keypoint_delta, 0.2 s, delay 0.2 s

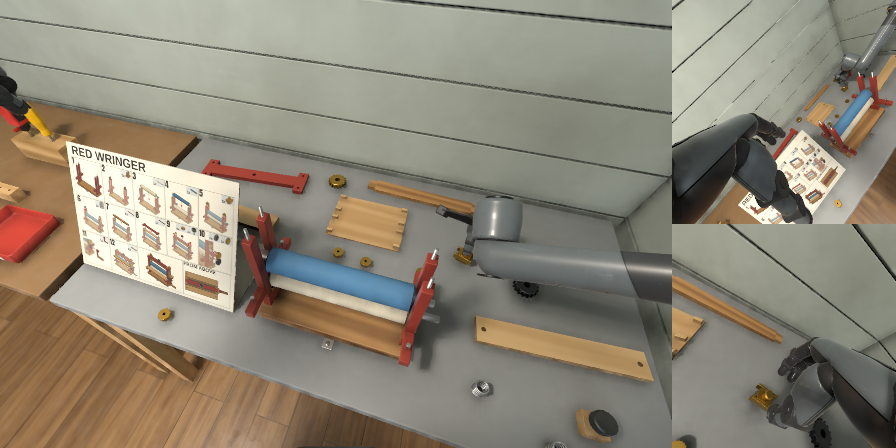R 318 602 444, 0 100 1, 59 -1 81, 44, tips 17 17 123, 26 77 125, 6 77 125, -15 77 121. L -350 162 243, 1 100 1, -57 1 -82, 96, tips 17 13 122, 29 -106 123, 6 -107 125, -18 -107 121. Base. Head 0 50. Camera 686, 0 77 64, 100 0 0

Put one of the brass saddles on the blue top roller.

R494536510499499500500499499t500500500i500500500m500500500r500500500 L500500500 B500500500
